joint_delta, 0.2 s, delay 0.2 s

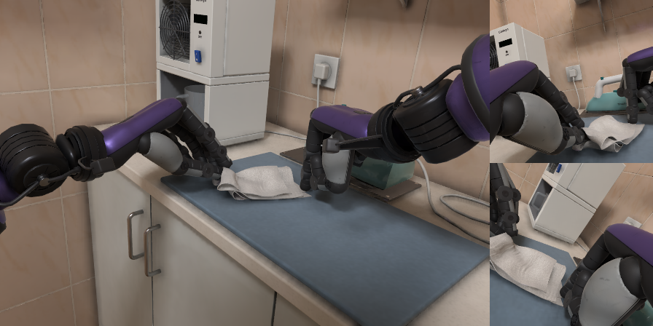R joints -51 135 31 103 -6 -18 130, 933 -348 872, 37 21 -91, 87 25 42, 0, tips 37 77 141, 30 83 218, 11 76 130, -17 70 116, -39 68 105. L joints 48 10 -46 91 -164 28 -134, 921 -159 897, 40 -69 -60, -73 16 -66, 0, tips 25 -69 219, 36 -92 220, 7 -88 219, -22 -88 212, -48 -91 192. Torso joints 341. Camera 169 -255 1204, 93 5 -37, 8 -99 7

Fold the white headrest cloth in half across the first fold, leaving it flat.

R498501499500500501500500t500500500i500500500m499500500r500501500l500500500 L432417595498484530383500t504472489i499516494m501507496r500500500l500500500
